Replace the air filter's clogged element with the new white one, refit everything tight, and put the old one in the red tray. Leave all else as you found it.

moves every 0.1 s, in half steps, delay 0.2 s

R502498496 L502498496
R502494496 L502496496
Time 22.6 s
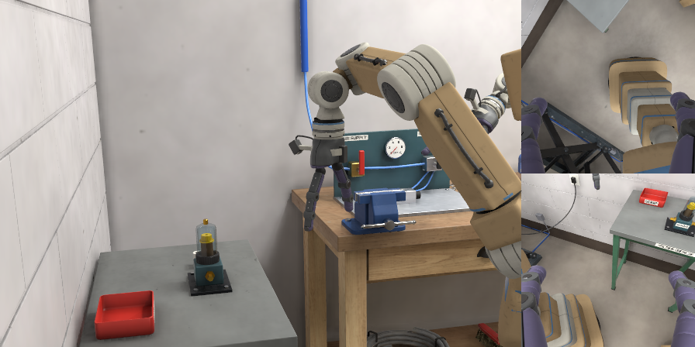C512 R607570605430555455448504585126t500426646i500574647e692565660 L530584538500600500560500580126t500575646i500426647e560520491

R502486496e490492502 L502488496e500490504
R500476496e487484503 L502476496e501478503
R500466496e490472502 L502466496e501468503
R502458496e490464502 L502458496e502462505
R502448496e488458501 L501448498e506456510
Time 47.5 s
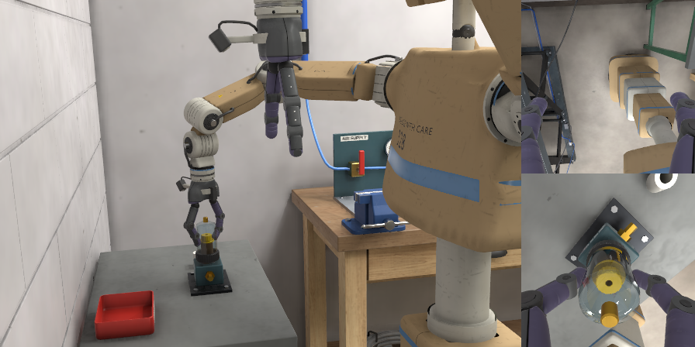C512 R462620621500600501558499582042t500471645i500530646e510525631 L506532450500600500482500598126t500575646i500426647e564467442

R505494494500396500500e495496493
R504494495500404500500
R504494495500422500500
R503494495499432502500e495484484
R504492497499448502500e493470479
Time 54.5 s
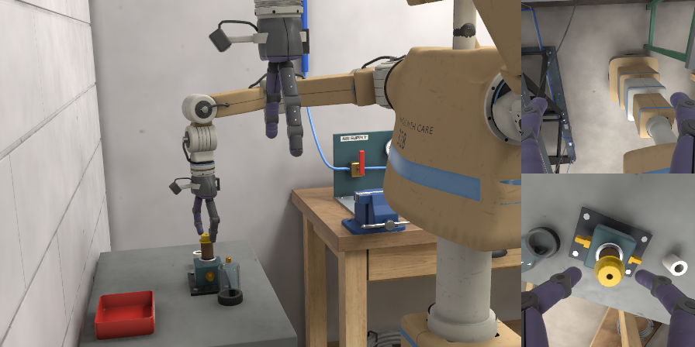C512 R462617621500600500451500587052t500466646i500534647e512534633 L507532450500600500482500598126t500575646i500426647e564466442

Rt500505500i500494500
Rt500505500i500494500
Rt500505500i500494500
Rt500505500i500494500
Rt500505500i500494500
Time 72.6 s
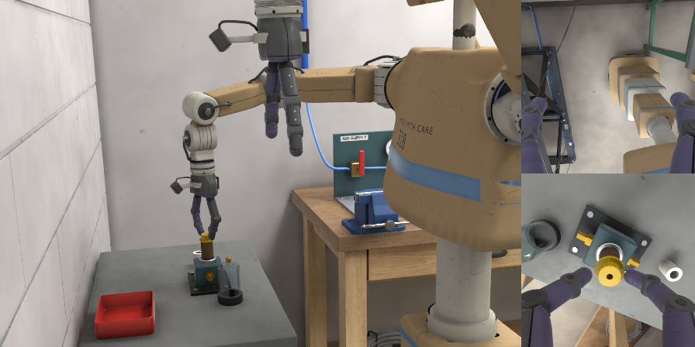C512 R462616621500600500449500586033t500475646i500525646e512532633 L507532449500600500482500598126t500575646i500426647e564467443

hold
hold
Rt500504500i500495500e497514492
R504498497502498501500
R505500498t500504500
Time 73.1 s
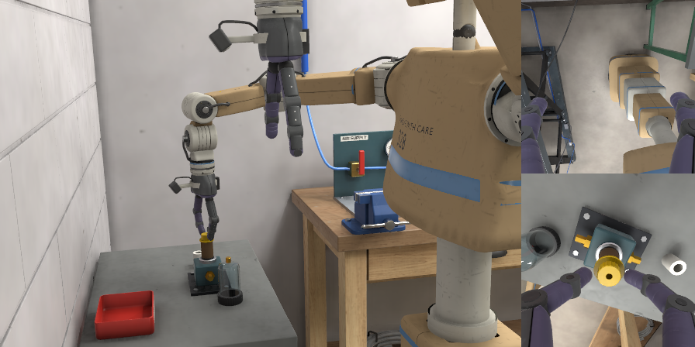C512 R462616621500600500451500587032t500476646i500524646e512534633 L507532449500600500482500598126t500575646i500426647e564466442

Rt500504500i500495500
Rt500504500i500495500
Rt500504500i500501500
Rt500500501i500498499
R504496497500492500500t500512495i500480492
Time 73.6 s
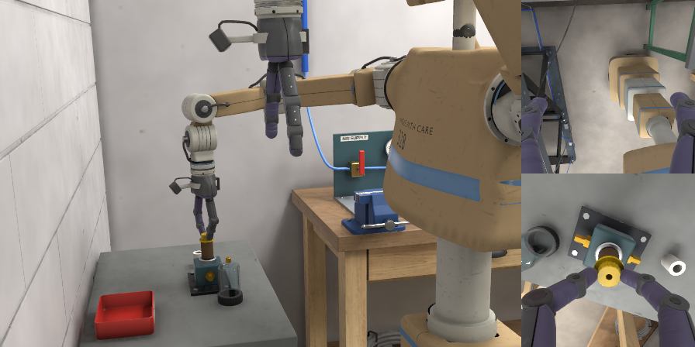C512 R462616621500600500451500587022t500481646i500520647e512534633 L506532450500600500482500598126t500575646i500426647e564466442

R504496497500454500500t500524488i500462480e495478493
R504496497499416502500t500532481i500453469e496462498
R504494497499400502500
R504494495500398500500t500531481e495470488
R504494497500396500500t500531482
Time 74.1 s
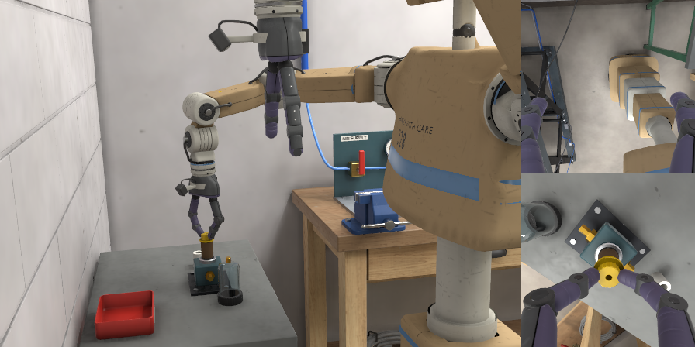C512 R463617621499600500418500558017t500484645i500517646e512530634 L506532450500600500482500598126t500575646i500426647e564466442

R504494497500398500500
R502494496500398500500
R502494496500396500500
R503494495500396500500
R503494495500396500500
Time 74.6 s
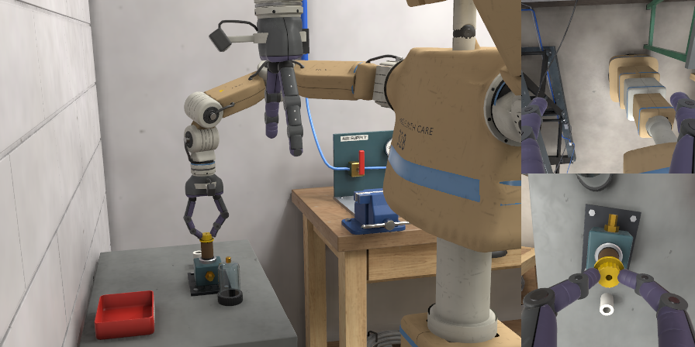C512 R463617621500600500411500454017t500484645i500517646e511524632 L507532450500600500482500598126t500575646i500426647e564466442

R503494495500394500500e495498493
R503494495499394502500
R503494495500394500500e495504493
R503494495500396500500
R504494493500396500500e494500490
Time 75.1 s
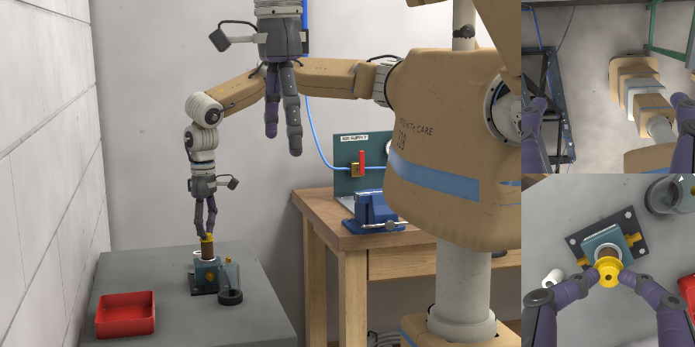C512 R463617621500600500490500400017t500484645i500517646e511523632 L506532450500600500482500598126t500575646i500426647e564467442

R504494493500394500500e494504490
R504494493500396500500e495506493
R504494493499394502500e496500494
R504494493499396502500e497502496
R504494493500396500500e495504493
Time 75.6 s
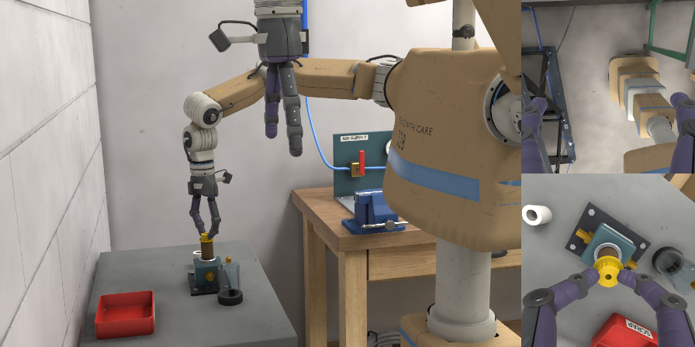C512 R463617621501600500579499438017t500483645i500517646e511522632 L506532450500600500482500598126t500575646i500426647e564466442

R505492494500394500500e495502491
R505494494500396500500e495504491
R505494494500398500500e495504496
R505492494499396502500e498502495
R505494494499396502500e498502495
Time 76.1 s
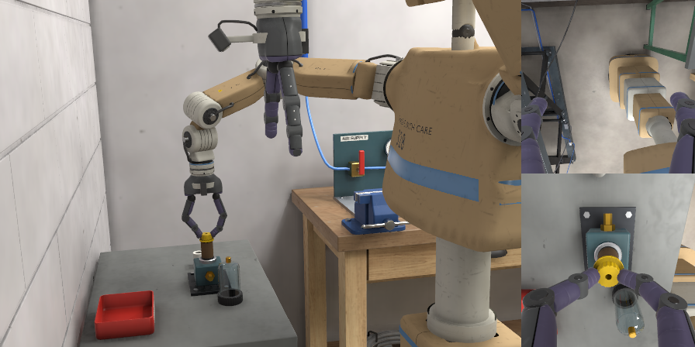C512 R462616621501600500595499532017t500483645i500517646e511523631 L506532450500600500482500598126t500575646i500426647e564466442

R505494494500396500500e495502496
R504492495500396500500e495504491
R504494495500394500500e495500491
R504494495499396502500
R504492495499396502500
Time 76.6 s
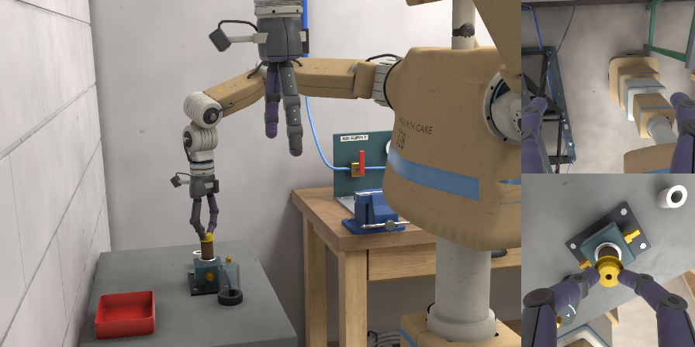C512 R462616621500600501524499597017t500484645i500517646e511522631 L506532450500600500482500598126t500575646i500426647e564466442

R504492495500400500500
R504492495500406500500e494476481
R504490495500438500500e496474485
R504488497e495486487
R504490497498496499500
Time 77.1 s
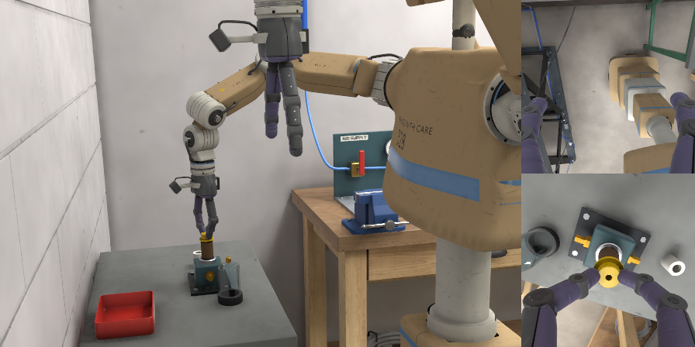C512 R463616621500600500446500584017t500484645i500517646e511518630 L506532450500600500482500598126t500575646i500426647e564466442

hold
hold
hold
R504478497500514500500
R507458499500532500500e505492507
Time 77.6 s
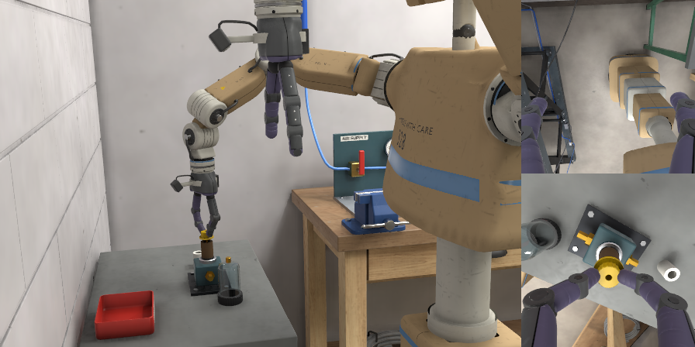C512 R462615621500600500441500581017t500484645i500517646e511516629 L506532450500600500482500598126t500575646i500426647e564466442

R515454510502562501500e513504524
R525464526500590500500e520510537
R536482540499600497500
R543498548501602498500
R544510546501604498500
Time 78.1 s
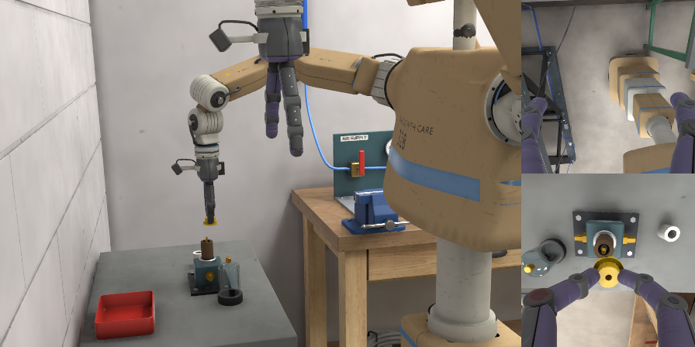C512 R466606625499600499492500600017t500484645i500517646e515515636 L507532449500600500482500598126t500575646i500426647e564466442

R540518542500602500500
R537526538501606498500
R532532534501606498500
R530542530500606500500
R525550526502604501500
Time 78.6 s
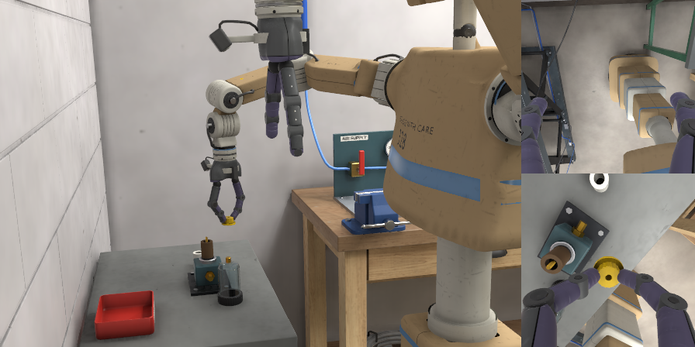C512 R476612637501600500580500561017t500484645i500517646e524521648 L507532450500600500482500598126t500575646i500426647e564466442

R522556520502602501500
R519562516500604500500
R517564515500604500500e497534496
R515564514500604500500e495532493
R511562510501600503500
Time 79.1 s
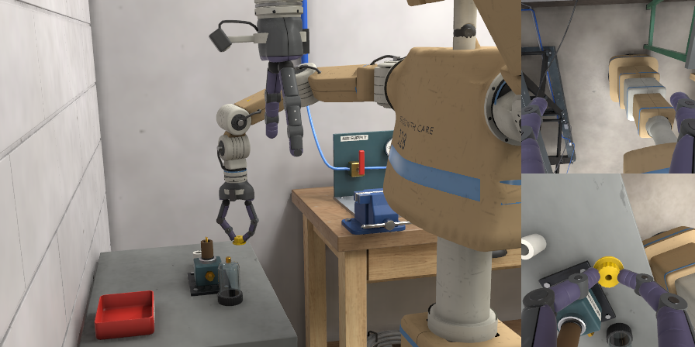C512 R482628644501600500594499466017t500484645i500517646e527530652 L507532450500600500482500598126t500575646i500426647e564466442

R509560504501592503500
R506544501499558502500
R504528500500528500500
R504510497502510501500
R502500496
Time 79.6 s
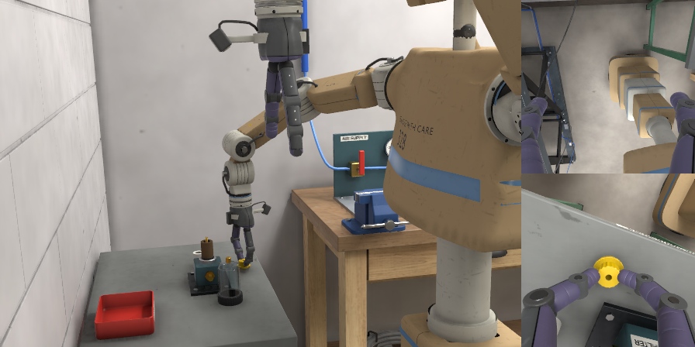C512 R484645646501600500544499410017t500484645i500517646e526541649 L507532450500600500482500598126t500575646i500426647e564466442

hold
hold
R503498499500500500500t500525487i500464480
R501498498500502500500t500509497i500486496
Rt500499500i500501500
R504494497499502502500t500497500i500503500
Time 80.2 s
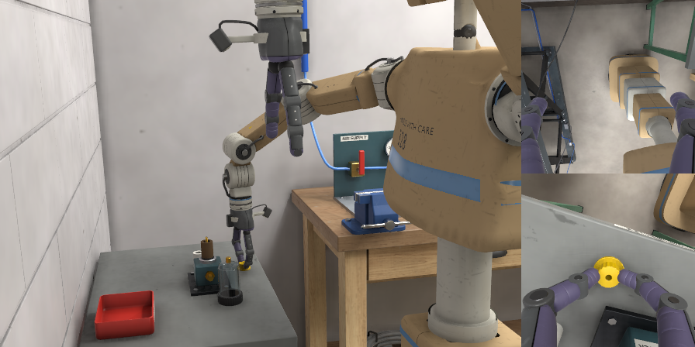C512 R484645646501600500542500409017t500483645i500517646e526541649 L507532450500600500482500598126t500575646i500426647e564466442

R504482497499514506500t500495500i500504500
R503468499499534511500t500488500i500511500
R505460498497560516500
R504458495493582523500
R503460490488590525500i500503500
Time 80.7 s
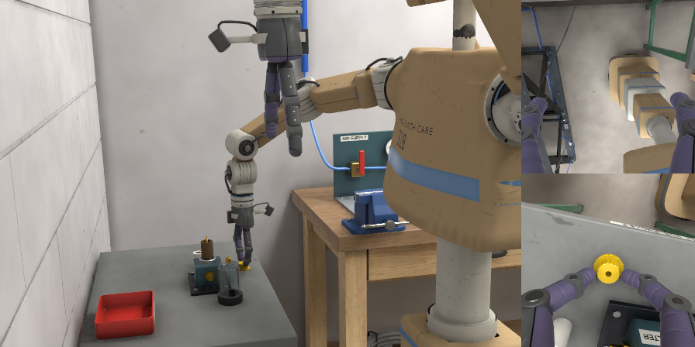C512 R483641646495600500523501403035t500474645i500525646e533538655 L506532450500600500482500598126t500575646i500426647e564466442

R502460487482594527500
R500464482478592527500
R498468477473590527500
R495472473469588527500t500500501
R493472468464588529500
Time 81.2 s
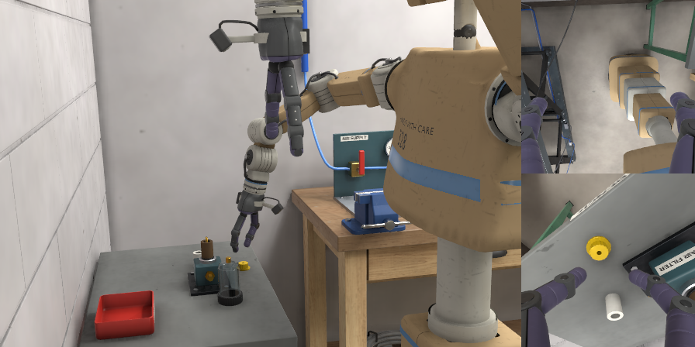C512 R483631643470595501443483420044t500469645i500530646e547535663 L507532450500600500482500598126t500575646i500426647e564467442

R494474466459586529500
R494474466455584529500
R494476466450580529500
R494476466446578529500
R494476466441576529500
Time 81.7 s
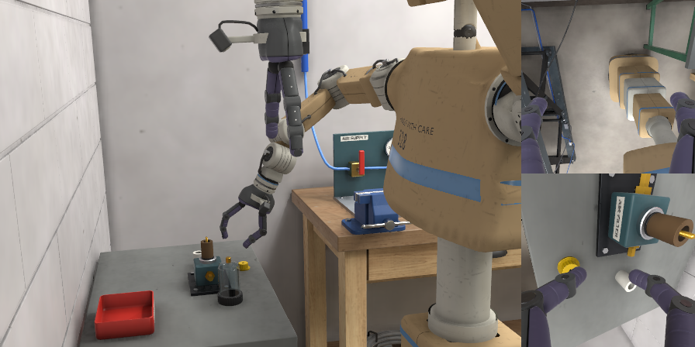C512 R480625635449586501415449489044t500469646i500530646e552534665 L507532450500600500482500598126t500575646i500426647e564467442

R493476465439574530500
R493476465437568529500
R490478466435564528500
R484488470430562528500e473530487
R475500474428558525500e459536480
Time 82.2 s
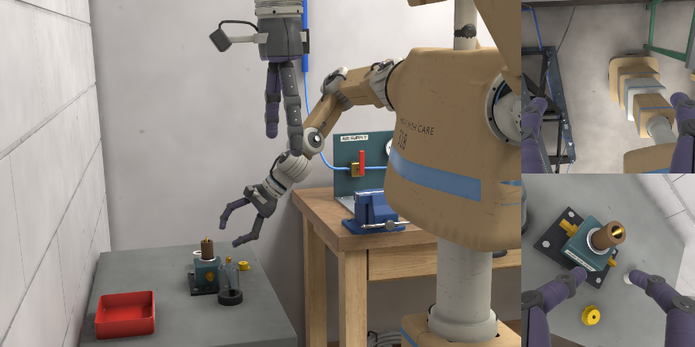C512 R477618625427568502458453578044t500469646i500530646e553537665 L507532450500600500482500598126t500575646i500426647e564467443

R463516484443546517500e461536479
R459530493460530509500e478546480
R462530497478516505500e496548485
R471522499e504536491
R487508500e503520495
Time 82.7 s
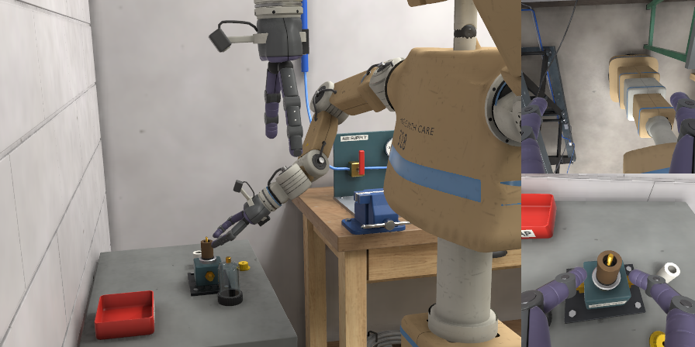C512 R467623621419558502502499600044t500469646i500530646e546548660 L506532450500600500482500598126t500575646i500426647e564466442

hold
hold
hold
Rt500506500i500495500
R504498497502498501500
Rt500506500
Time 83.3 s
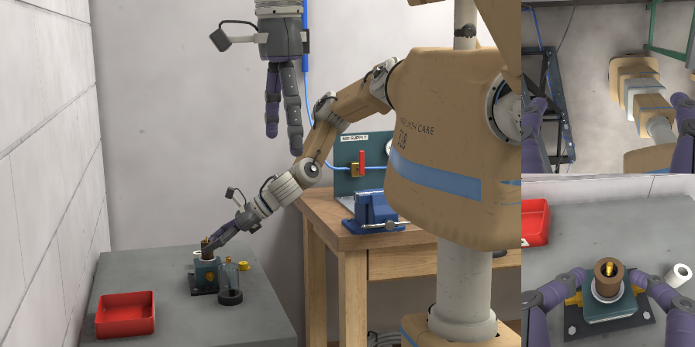C512 R464625621418558503503499600044t500469646i500530646e547550660 L507532450500600500482500598126t500575646i500426647e564466442

Rt500506500i500495500
Rt500506500i500495500
Rt500506500
Rt500506500i500495500
R503494499t500504498i500495498
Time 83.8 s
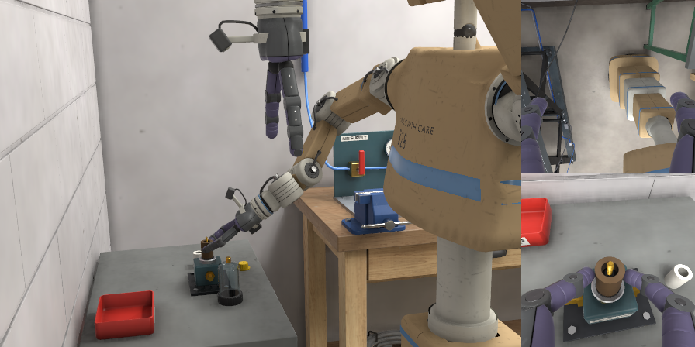C512 R464625621418558502502499600027t500479646i500523647e547550660 L507532450500600500482500598126t500575646i500426647e564466442

R503480499t500507497i500488496
R501464498t500510495i500483493e509486509
R503456499i500484495e521488512
R504454497t500511496i500484495e530498512
R502452496e536510509
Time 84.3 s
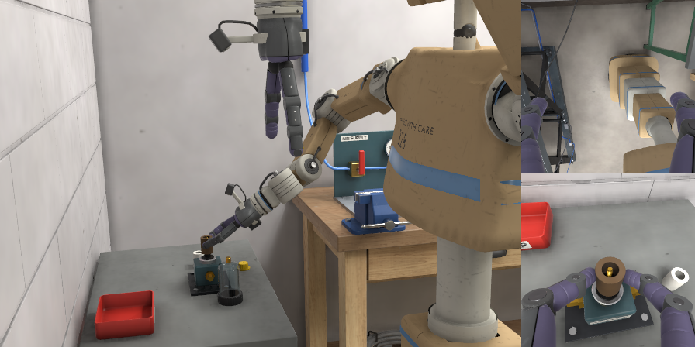C512 R464621621418558502502499600024t500481646i500522646e548549661 L506532450500600500482500598126t500575646i500426647e564466442

R499452493e538526503
R494452490500500500500e538542496
R491452491e536560486
R486454488e525576472
R468462466500498500500e487588449
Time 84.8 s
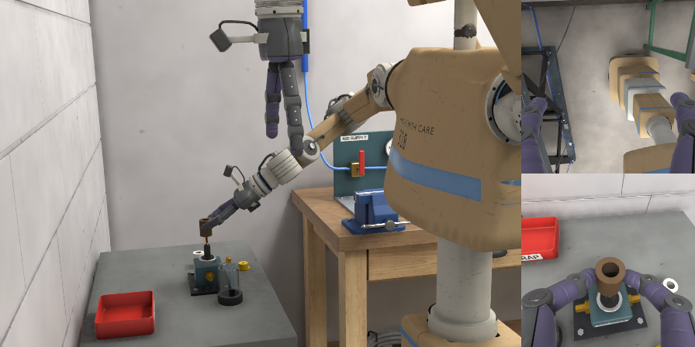C512 R463608619419558502501499600024t500481646i500522646e559556662 L507532450500600500482500598126t500575646i500426647e564467442

R446468438500494500500e447588427
R436476426500494500500e430582412
R436480422500494500500e433574400
R438484423500492500500e441560398
R439492424500492500500e447542403
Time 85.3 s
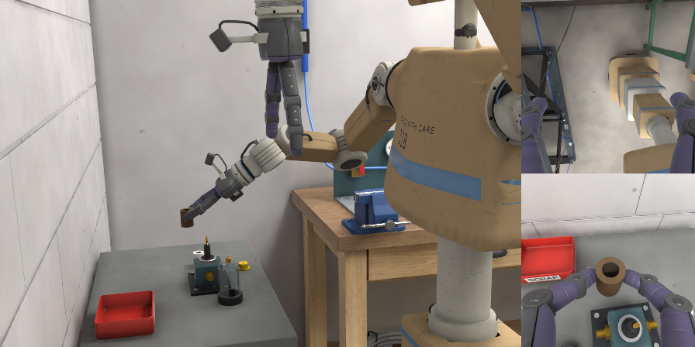C512 R452601608419558499498499600024t500481646i500522646e552575647 L506532450500600500482500598126t500575646i500426647e563467442

R442502427500494500500e452522421
R442512427499494502500e451500445
R443528430499494502500
R444542437501494503500
R449556444501494503500
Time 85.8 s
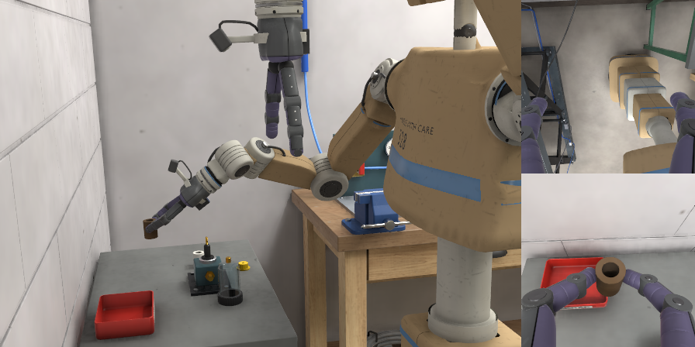C512 R432602584420559493491500600024t500481646i500522646e534584621 L507532449500600500482500598126t500575646i500426647e564466442

R458562450499494502500
R463568457499494502500
R473570469500494504500
R486562484
R497546496499498502500
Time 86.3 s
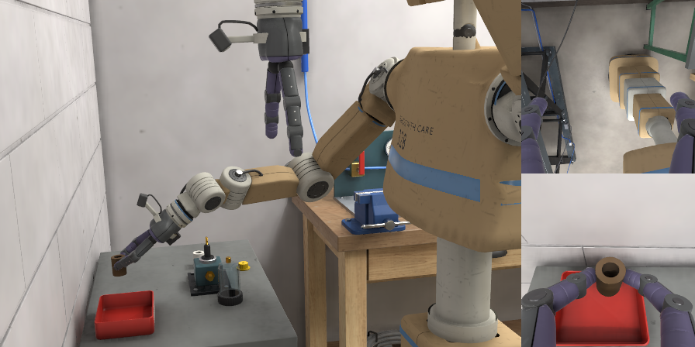C512 R420618570420559488485500599024t500481646i500522646e526581610 L507532449500600500482500598126t500575646i500426647e564466442

R503524504
hold
hold
R503498504
R503504504
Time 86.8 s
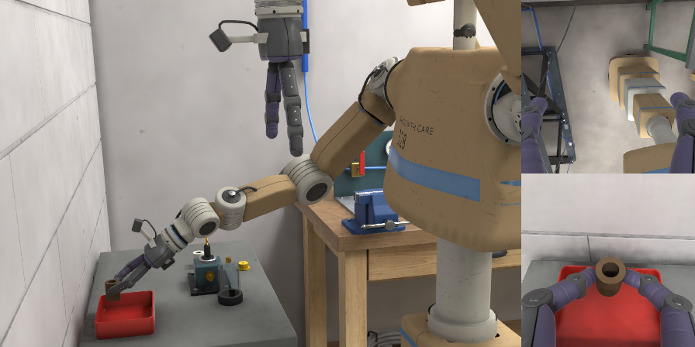C512 R417628567420558486482500598024t500481646i500522646e525581605 L507532449500600500482500598126t500575646i500426647e564466442

R502524501e491494491
R502542501e490494480
R504546502e491494469
R504544500e490492466
R504534500
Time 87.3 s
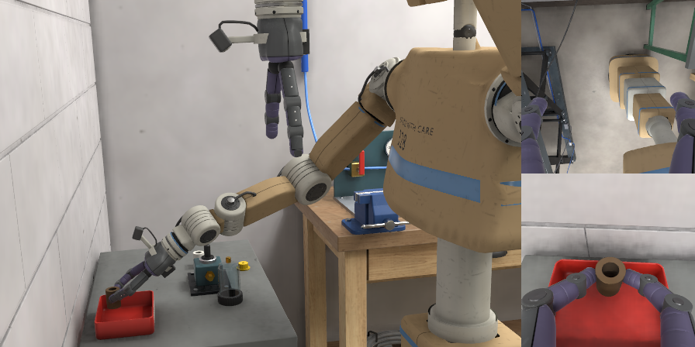C512 R417635567420558486483500598024t500481646i500522646e524581601 L507532449500600500482500598126t500575646i500426647e564466442

R504520500
R504506500
hold
hold
R504500500503498499500t500509497
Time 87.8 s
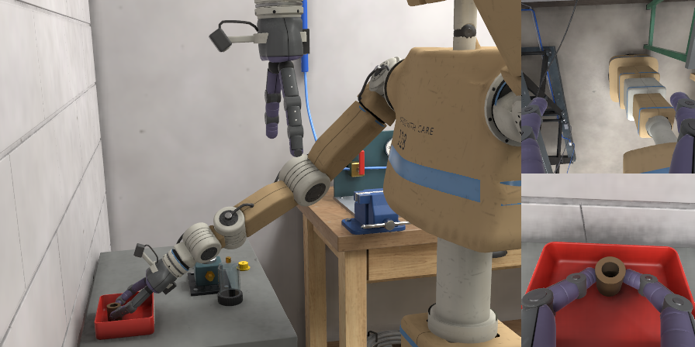C512 R417642567419557486483500598024t500481646i500522646e523580597 L507532449500600500482500598126t500575646i500426647e564466442

Rt500504499i500493498
Rt500499500i500501500
Rt500497500i500503500
Rt500495500i500504500
R504492502t500489500i500509500
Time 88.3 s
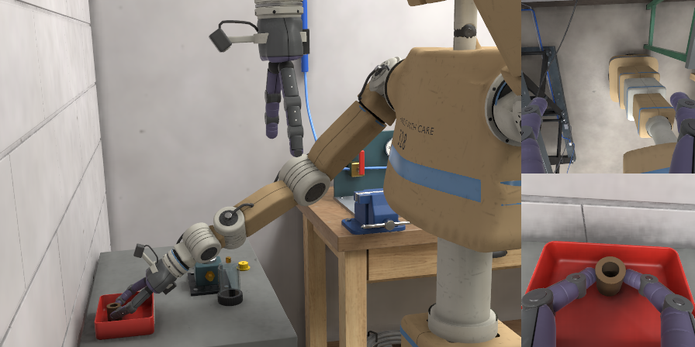C512 R417642567420558486482499598027t500480646i500523646e523580597 L507532449500600500482500598126t500575646i500426647e564466442

R506474501i500507500
R510452503
R515426505i500501500
R522410513
R529412532e518500567
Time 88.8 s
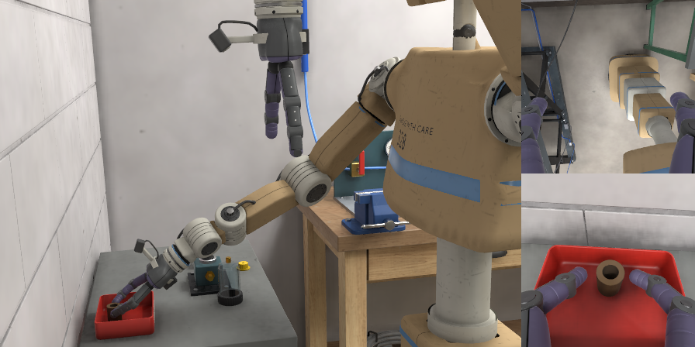C512 R418636567420558486482499598046t500469646i500531646e526582605 L507532449500600500482500598126t500575646i500426647e564466442

R534424554499498502500
R539444575
R544464586499498502500
R546480592499496502500
R549490595e547482577
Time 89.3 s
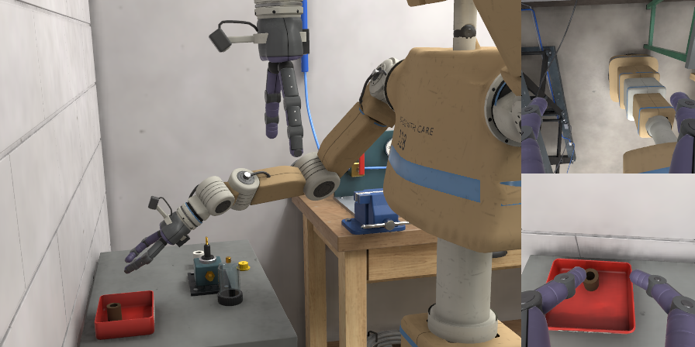C512 R427617581419557485481499598046t500469646i500531646e535583625 L507532449500600500482500598126t500575646i500426647e564466442

R549496595
R550498594500498500500
R548498593
R550496594499498502500
R550496594499498502500
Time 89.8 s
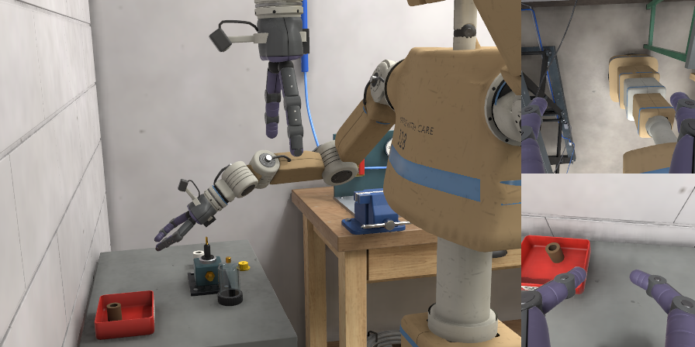C512 R440615607419557483479499598046t500469646i500531646e551577645 L507532450500600500482500598126t500575646i500426647e564466442

R548498593499498502500
R548498593500498500500e546448547
R549500591500498500500e542448541
R548508588499498502500
R548520588499498502500
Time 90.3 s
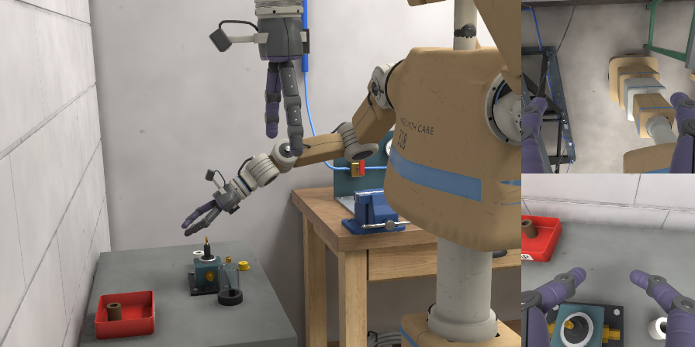C512 R453615633419556481477499597046t500469646i500531646e565563659 L507532450500600500482500598126t500575646i500426647e564467442

R543536581
R536550571502498501500
R516554541
R498548513499500502500
R496526500
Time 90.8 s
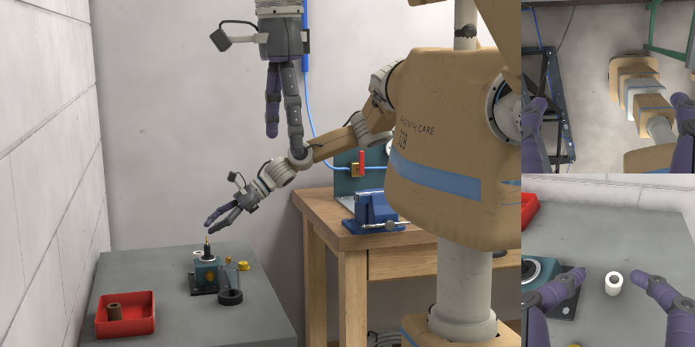C512 R464625655419555479474500597046t500469646i500531646e570563660 L507532450500600500482500598126t500575646i500426647e563467442

R502506496
R504498497
hold
hold
hold
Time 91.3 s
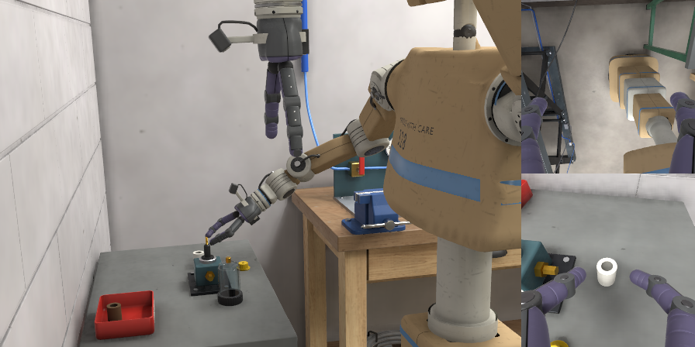C512 R463631655419554479475500597046t500469646i500531646e569566658 L507532449500600500482500598126t500575646i500426647e564467442

hold
hold
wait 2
R489514495
R478530489
R475534488
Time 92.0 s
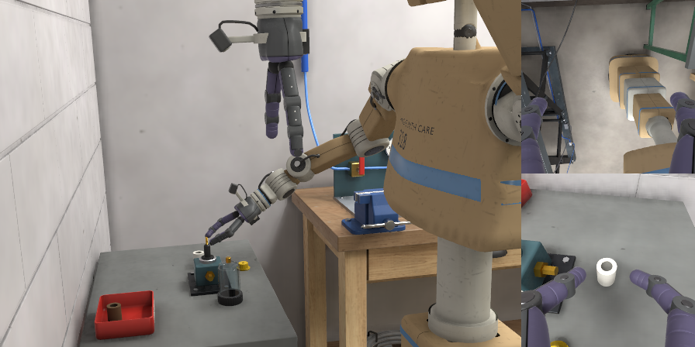C512 R461633655419554479475500597046t500469646i500531646e567567657 L507532450500600500482500598126t500575646i500426647e563467442

R478534489
R482530491
R484524492
R492514494
hold
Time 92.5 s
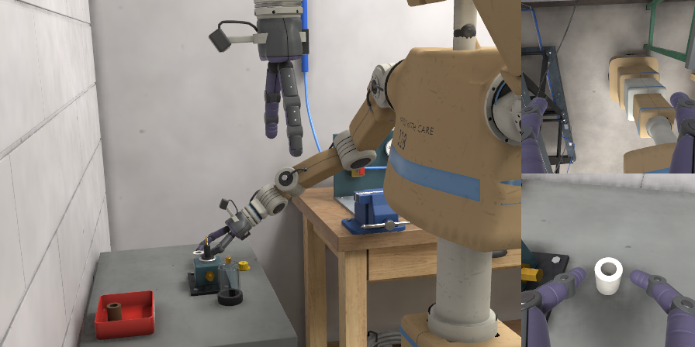C512 R455642653419554478474500597046t500469646i500531646e558574651 L507532450500600500482500598126t500575646i500426647e564467442

hold
hold
hold
R503494499503498499500t500505500i500496500
R502494501
R503496499502500501500i500495500
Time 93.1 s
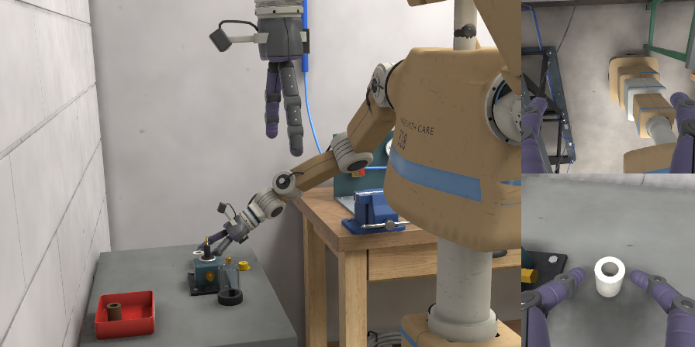C512 R454643653419554479474500597046t500469646i500531646e557574650 L507532450500600500482500598126t500575646i500426647e564467442

Rt500505500i500496500
Ri500496500
R503496499t500504500i500496500
Rt500504500i500496500
Rt500504500i500496500
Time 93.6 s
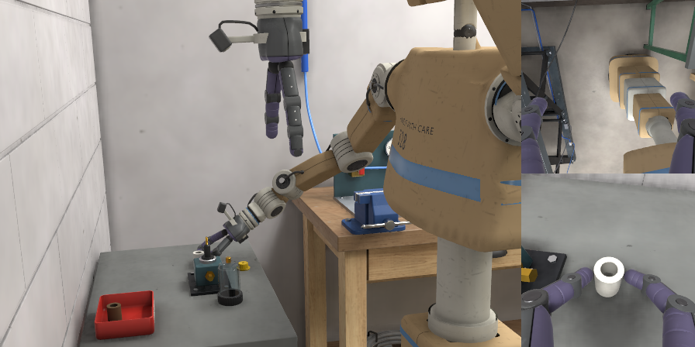C512 R454643653419555479474499597030t500477646i500524646e557574650 L507532450500600500482500598126t500575646i500426647e564467442

Rt500504500i500496500
R503492499t500502499i500497499
R504472497498502499500t500505498i500490497
R504448493498506499500t500509496i500484494
R508428479498510499500t500510496e541472529
R513416464500514500500t500511497i500485495e545468531
